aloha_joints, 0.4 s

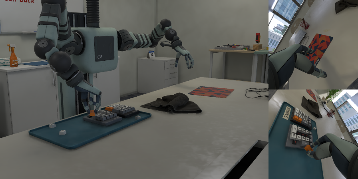R joints 138 32 -36 93 -50 -32 -71, 452 -404 56, 0 0 -100, 59 81 0, 4, tips 13 28 104, 13 51 106, 6 37 56, -9 34 50. L joints 132 98 78 132 83 3 -59, 377 378 128, 1 0 -100, -100 8 -1, 77, tips 12 6 104, 17 -82 106, 4 -85 105, -11 -85 102. Torso joints 591. Base. Camera 1171 -1070 334, -61 77 -20, 78 62 -1
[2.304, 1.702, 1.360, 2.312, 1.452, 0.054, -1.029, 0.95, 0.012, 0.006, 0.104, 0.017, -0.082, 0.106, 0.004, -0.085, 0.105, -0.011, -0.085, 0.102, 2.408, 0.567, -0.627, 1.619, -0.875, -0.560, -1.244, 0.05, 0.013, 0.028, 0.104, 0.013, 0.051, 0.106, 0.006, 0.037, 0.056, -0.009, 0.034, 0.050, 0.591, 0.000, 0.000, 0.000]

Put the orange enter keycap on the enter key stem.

[2.304, 1.703, 1.360, 2.313, 1.452, 0.054, -1.029, 0.95, 0.012, 0.006, 0.104, 0.018, -0.085, 0.105, 0.004, -0.085, 0.105, -0.011, -0.084, 0.102, 2.307, 0.539, -0.611, 1.533, -1.054, -0.837, -1.530, 0.00, 0.013, 0.035, 0.103, 0.014, 0.044, 0.104, 0.006, 0.037, 0.056, -0.009, 0.034, 0.050, 0.591, 0.000, 0.000, 0.000]
